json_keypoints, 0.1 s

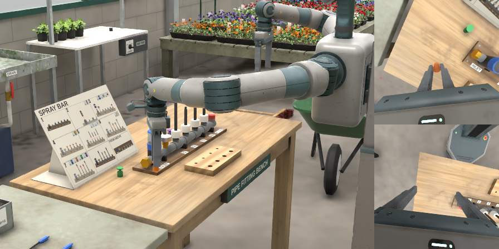R 473 -379 270, 0 0 -100, 0 100 0, 128. L 553 475 103, 2 1 -100, 61 -79 0, 23. Base. Camera -355 2110 842, 41 -86 -31, -90 -44 0
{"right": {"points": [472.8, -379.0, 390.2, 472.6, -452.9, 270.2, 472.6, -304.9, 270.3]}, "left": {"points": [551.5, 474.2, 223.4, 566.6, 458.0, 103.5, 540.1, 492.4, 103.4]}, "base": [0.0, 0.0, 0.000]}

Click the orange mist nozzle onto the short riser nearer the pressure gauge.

{"right": {"points": [472.9, -379.0, 389.8, 472.8, -452.9, 269.8, 472.8, -304.9, 269.8]}, "left": {"points": [517.0, 394.2, 248.5, 523.4, 386.1, 128.6, 511.1, 402.1, 128.5]}, "base": [-0.1, 0.1, 0.001]}
